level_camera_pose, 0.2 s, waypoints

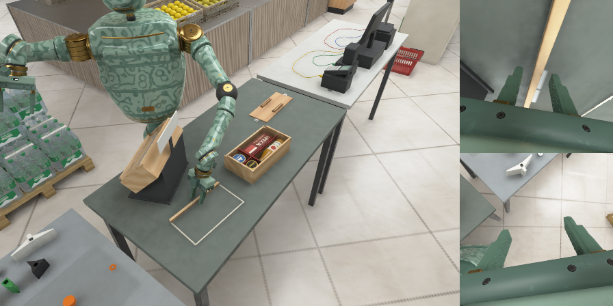R -766 605 900, -14 86 -49, -88 -34 -34, 80. L -155 997 807, -24 94 -24, 73 1 -69, 40. Base. Camera 1020, -1 68 74, 100 2 0
R308651475486586451412466466080 L461749452476594476573501431040 B500500500

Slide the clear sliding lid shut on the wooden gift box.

L461749452477594475573500432000
